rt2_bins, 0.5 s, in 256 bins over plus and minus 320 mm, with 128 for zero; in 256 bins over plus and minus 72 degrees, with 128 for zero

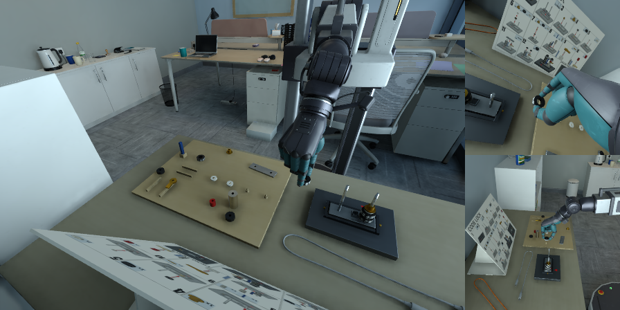R 686 50 116, 2 7 -100, 98 -22 0, 5, tips 15 30 122, 15 68 123, 7 33 75, -8 29 68, -17 31 60. Base. Camera 1068 87 443, -70 -40 -59, -46 89 -6

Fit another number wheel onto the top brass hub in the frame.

0 124 168 138 129 129 209 255 128 128 128 128 128 128 128 128 128 128 128 128 128 128 128 128 128 128
